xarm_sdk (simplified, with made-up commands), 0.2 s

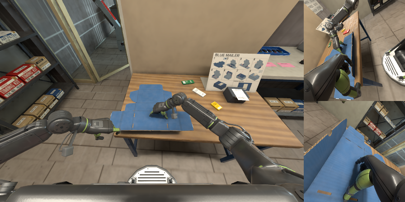R 467 -43 13, 0 1 -100, 18 98 1, 72, tips 15 -13 121, 15 104 124, 6 44 74, -10 40 66, -22 39 60. L 292 214 113, 1 0 -100, -34 94 0, 37, tips 15 -11 114, 15 -83 115, 6 -44 74, -10 -40 66, -21 -39 59. Base. Head 0 50. Camera 96 1 624, 64 0 -77, 0 -100 0
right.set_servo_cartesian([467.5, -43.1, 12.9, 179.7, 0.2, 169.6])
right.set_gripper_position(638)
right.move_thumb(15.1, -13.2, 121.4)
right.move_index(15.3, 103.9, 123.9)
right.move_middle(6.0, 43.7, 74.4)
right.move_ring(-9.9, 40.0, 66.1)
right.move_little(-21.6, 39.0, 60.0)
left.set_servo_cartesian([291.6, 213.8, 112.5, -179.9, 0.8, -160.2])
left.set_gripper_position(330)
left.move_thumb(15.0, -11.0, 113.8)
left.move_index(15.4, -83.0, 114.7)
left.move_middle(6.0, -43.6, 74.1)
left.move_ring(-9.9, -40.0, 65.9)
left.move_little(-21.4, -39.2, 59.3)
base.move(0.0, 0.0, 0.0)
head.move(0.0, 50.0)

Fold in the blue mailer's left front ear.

right.set_servo_cartesian([464.3, -47.7, 0.0, 182.6, -0.3, 169.7])
right.set_gripper_position(523)
right.move_thumb(14.2, -15.9, 120.5)
right.move_index(17.1, 91.6, 126.6)
right.move_middle(6.0, 43.7, 74.5)
right.move_ring(-9.9, 40.0, 66.2)
right.move_little(-21.3, 39.0, 59.2)
left.set_servo_cartesian([292.1, 214.0, 112.3, -179.9, 0.8, -160.2])
left.move_thumb(14.8, -10.9, 113.8)
left.move_index(15.4, -83.1, 114.7)
left.move_middle(6.0, -43.6, 74.5)
left.move_ring(-10.0, -40.1, 65.3)
left.move_little(-21.0, -39.3, 59.0)
